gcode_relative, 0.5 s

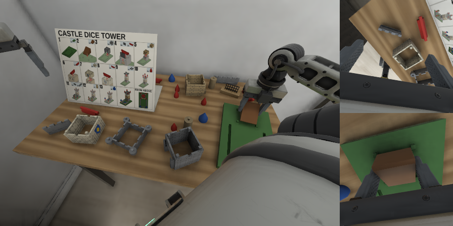R 210 -498 54, -1 0 -100, -81 -59 0, 58. L 599 131 220, 0 0 -100, 0 -100 0, 110. Base. Head -34 49. Camera 105 -44 424, 55 -37 -75, -56 -83 0

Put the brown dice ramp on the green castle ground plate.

T1 G91 G1 X-0.3 Y0.4 Z-13.2 A0.4 B-0.3 C0.0 S47.6
